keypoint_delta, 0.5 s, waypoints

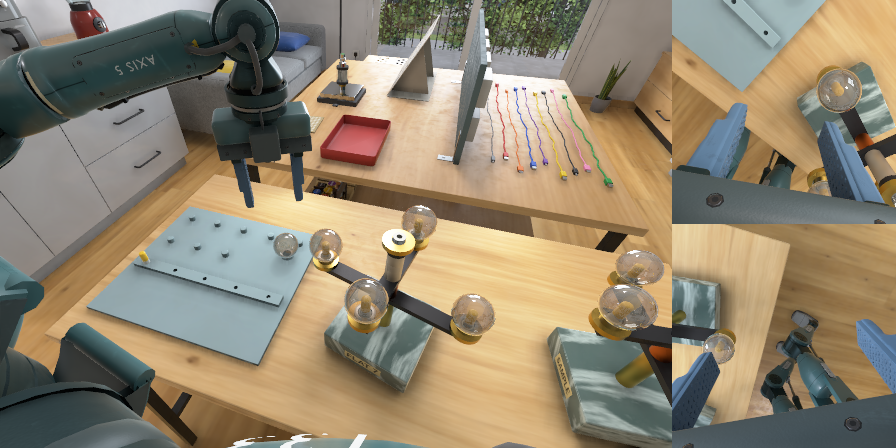R 530 208 -24, 0 100 -1, 18 -1 -98, 110. L -88 280 374, 0 100 -1, 98 0 22, 58. Base. Head 28 42. Camera 579, 0 67 74, 100 0 0

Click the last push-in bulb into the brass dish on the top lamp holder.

R500500500 L341601551486499528512499471 B500500500
